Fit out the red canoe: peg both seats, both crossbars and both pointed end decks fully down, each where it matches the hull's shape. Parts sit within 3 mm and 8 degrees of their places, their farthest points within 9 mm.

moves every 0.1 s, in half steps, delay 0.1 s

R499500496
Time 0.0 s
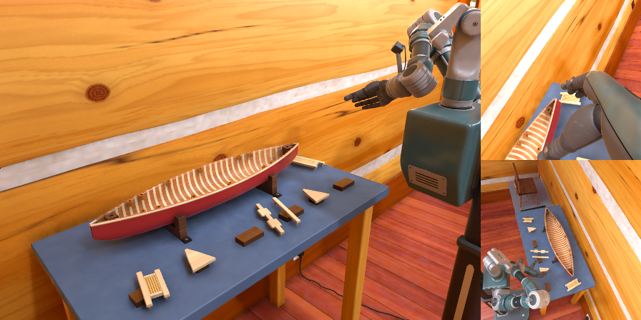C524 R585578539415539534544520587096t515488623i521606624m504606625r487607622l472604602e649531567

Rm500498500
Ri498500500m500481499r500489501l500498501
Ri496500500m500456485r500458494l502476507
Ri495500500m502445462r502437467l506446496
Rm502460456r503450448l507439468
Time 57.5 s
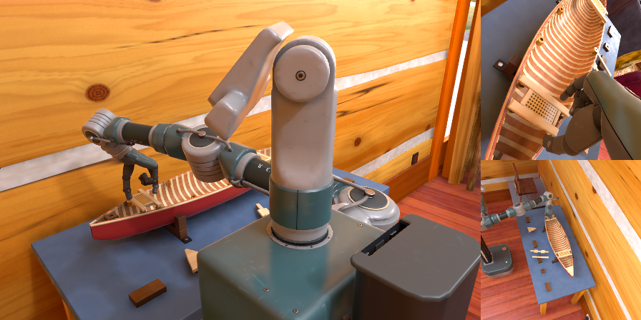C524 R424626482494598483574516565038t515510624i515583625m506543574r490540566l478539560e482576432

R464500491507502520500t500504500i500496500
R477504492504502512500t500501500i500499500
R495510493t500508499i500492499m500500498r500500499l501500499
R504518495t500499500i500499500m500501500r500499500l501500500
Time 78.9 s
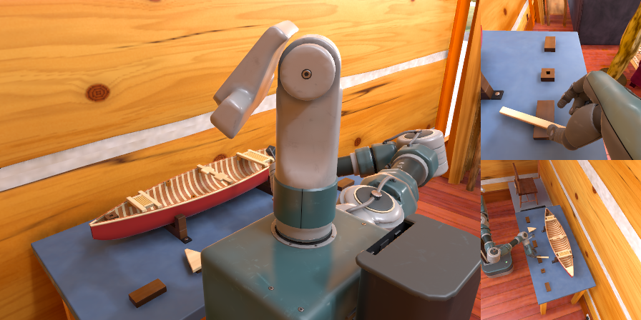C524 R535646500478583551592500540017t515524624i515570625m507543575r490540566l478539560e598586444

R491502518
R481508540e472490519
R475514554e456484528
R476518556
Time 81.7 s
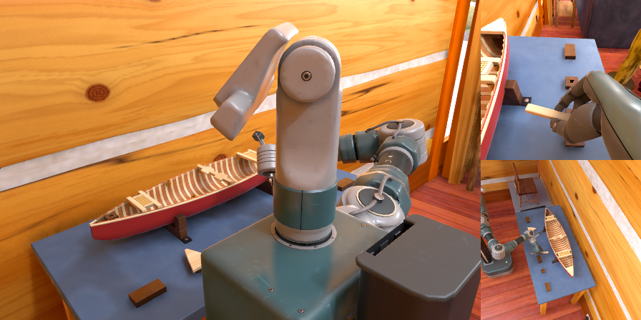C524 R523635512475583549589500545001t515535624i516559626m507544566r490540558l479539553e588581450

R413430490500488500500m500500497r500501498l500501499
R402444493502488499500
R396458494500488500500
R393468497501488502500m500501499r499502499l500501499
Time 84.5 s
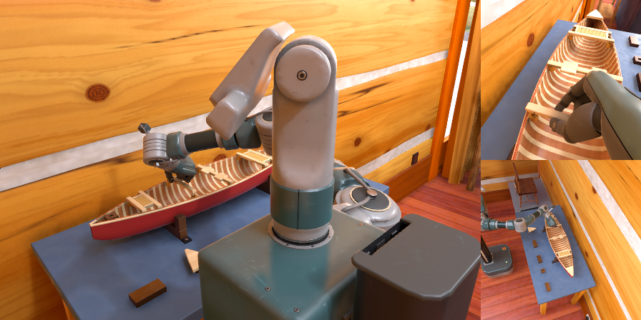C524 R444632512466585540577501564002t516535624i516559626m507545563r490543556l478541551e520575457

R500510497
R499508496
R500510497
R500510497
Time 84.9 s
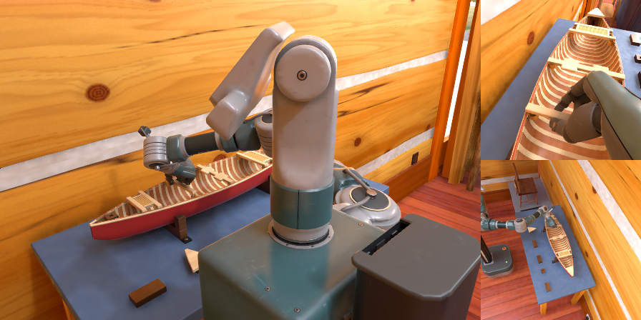C524 R444634512466585540577501564001t516535624i516559626m507545563r490543556l478541551e520576457

R500512497
R500510497
R500510497
R500508497
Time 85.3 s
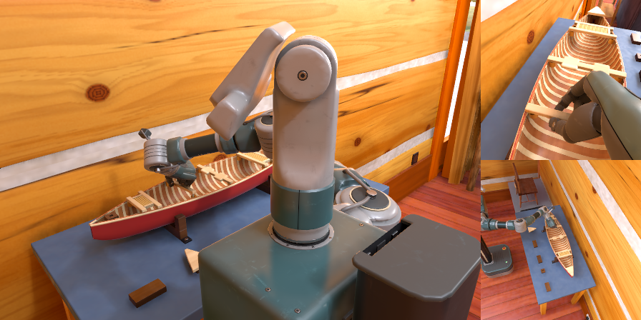C524 R444635512466585540577501564001t517535624i516559625m507545563r490543556l478541551e520576457

hold
R500500497
Rt500512496
hold
hold
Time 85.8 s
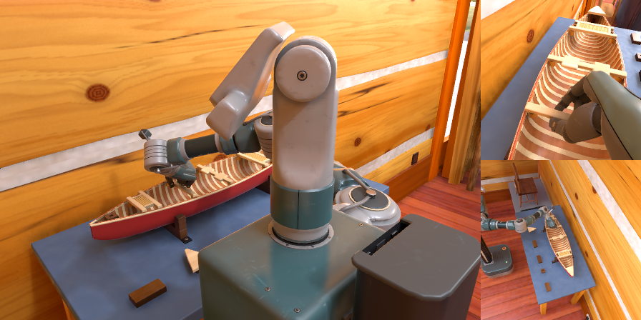C524 R444635513466585540577501564002t516535624i516559626m507545563r490543556l478541551e520576457

hold
hold
R500502497
R500506497t500509497i501490496
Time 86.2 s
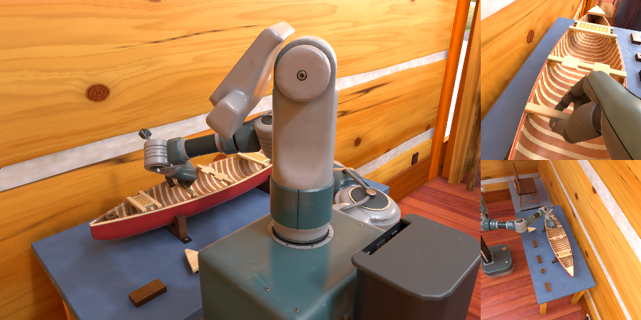C524 R444635513466585540577501564002t516535624i516559626m507545563r490543556l478541551e520576457

R500504497t500503499i500497499
R500498497t500499500i500501500
R499494496t500499500i500502500
R499490496t500499500i500502500
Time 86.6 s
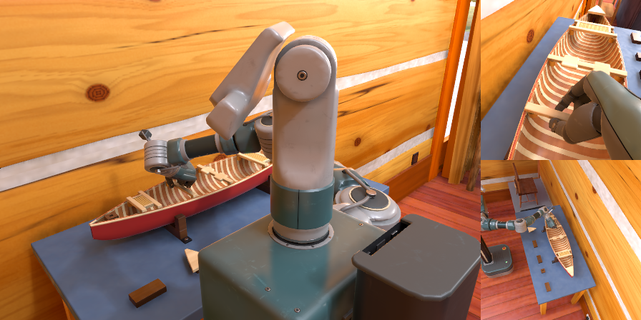C524 R444635513466585540577501564004t516533624i516560626m507545563r490543556l478541551e520577457

Rt500498500i500502500
Rt500495500i500505500m500500502r500499501l500499501
R500498497t499493500i499506500r500497503l501498503
Ri499505500m500499507r500498506l501498505
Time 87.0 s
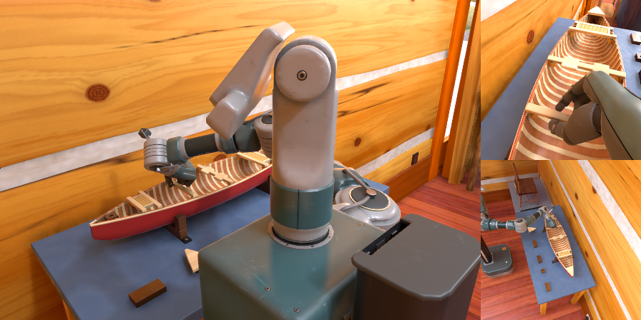C524 R444634512466585540577501564009t516530624i516564625m507545564r490542557l478541551e520576457

Rm499498508
R500496497t500498500i500501500m499499507r500500503
R500484497t500493500i500506500m500500504r500500502l500500502
R506470498t500490500i500509500r500500502
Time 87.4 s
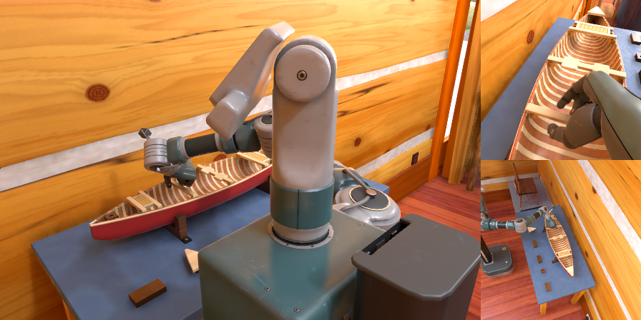C524 R444634512466585540577501564015t515525624i515569626m506543572r490540562l479539556e520576457

R528462505495500503500t500492500m500501502r500500502l500500502
R555464513490498507500r500500502
R580468520488496511500r500500502l501500502
R591474522486496512500r500500502
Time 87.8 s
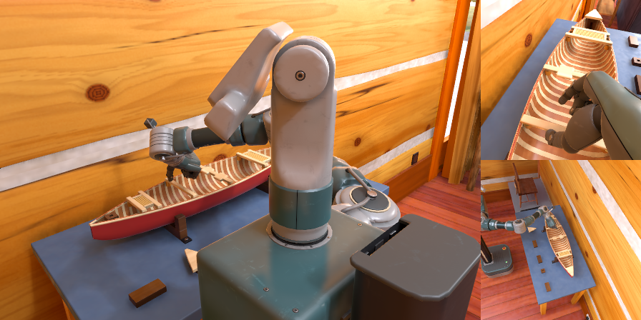C524 R452627515463586536576506565029t515517624i515577626m506544574r490540565l478539558e533572460

R593482525486496512500
R589494523487496509500
R573510517
R554520511
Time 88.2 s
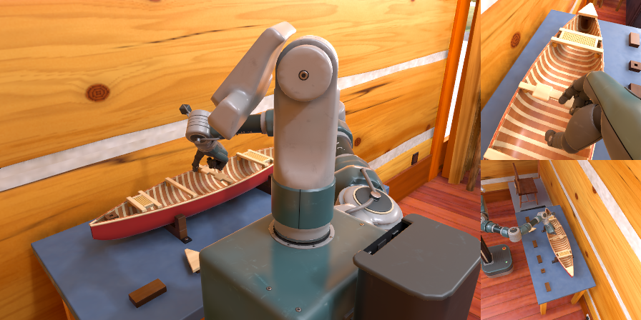C524 R471624520455585527573518565029t515516624i515577626m506544574r490540566l479539560e553573461

R528526505
R510522500
R499520496
R499522496
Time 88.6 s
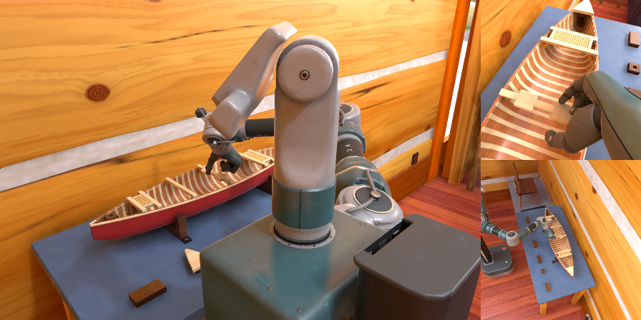C524 R476629521455585527573518566029t515516624i515577625m506544574r490540566l479539560e556575461

R500530497
R500536500
R500536500i498502500
R496528498i497504501
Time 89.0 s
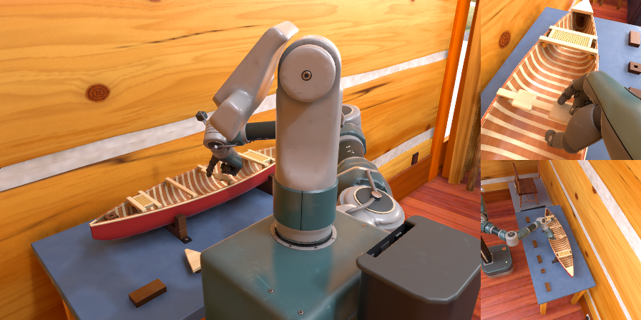C524 R477631522455585529574516566028t515516624i517574625m506544574r490540566l479539560e556576461

R495514496
R494498495i496506501
R494474495
R495454493i497504500
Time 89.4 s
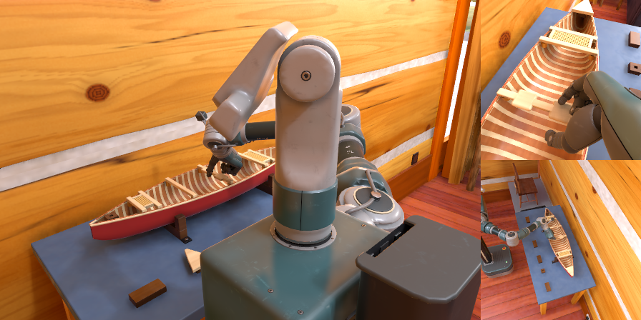C524 R476630522456585527573517566029t515516624i515577625m506544574r490540566l479539560e555575461

R500456493i500501500
R501480492i502498500
hold
hold
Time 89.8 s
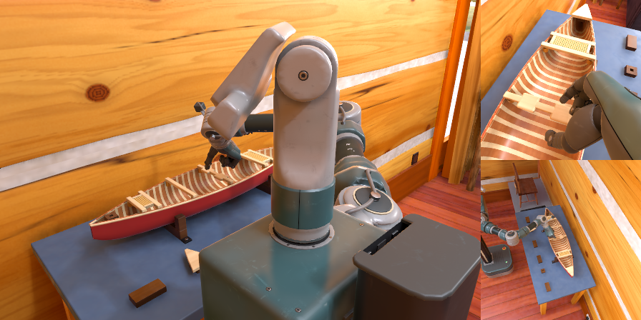C524 R476624521455585527573518566030t515516624i514579625m506544574r490540566l479539560e556573460

R499494471t500497500i500503500e508490497
R499490440504500499500t500491500i500508500
R499492411506502498500t500487500i500512500
R497500395505500497500
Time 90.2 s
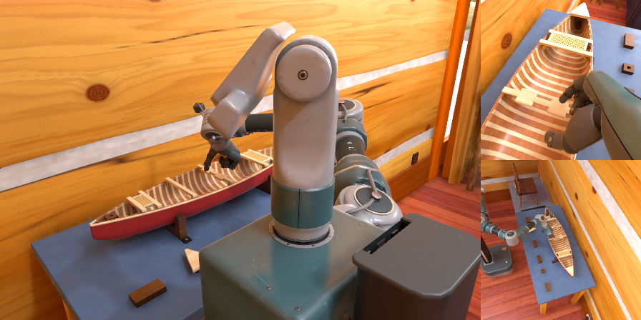C524 R476623513456585528573517566038t515511624i515583626m506544574r490540566l479539560e559571460

R494508387505500497500
R494514387507500495500
R494520387508500497500
R495524389505500497500
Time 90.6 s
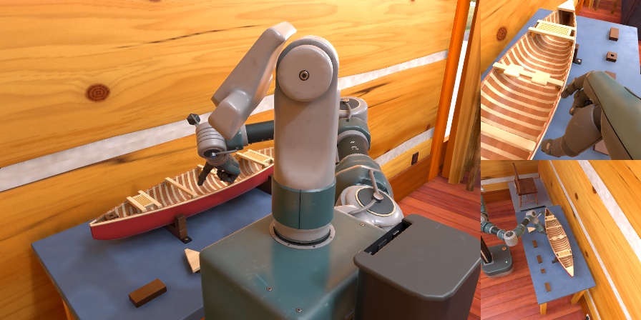C524 R476625491458585532574512566049t515503624i515590625m506544574r490540566l479539560e558571460

R494530390505500497500e462498505
R495534391507500495500e446496503
R495538391507500495500e435488501
R494542394505500497500e422480496
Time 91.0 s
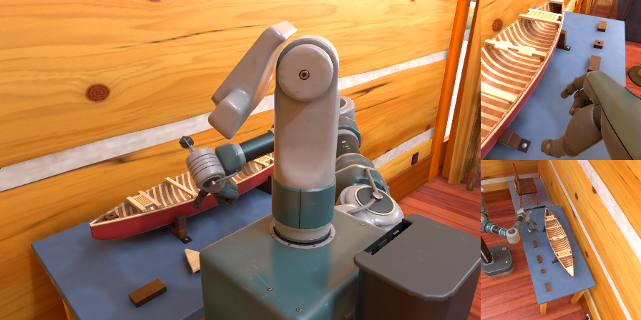C524 R475631468460584537574506567049t515503624i515590625m506544574r490540566l479539560e547570460

R494546397505500497500e404478489
R495552401505500497500e391484481
R496550417505500497500e400492479
R498542438503500498500e418492477
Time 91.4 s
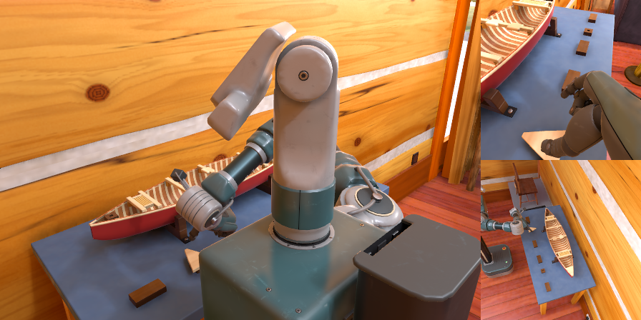C524 R474642448462583540574502567049t515503624i515590625m506544574r490540566l479539560e525566457

R500524466e455494485
Re485496493
hold
R502500499500500500500
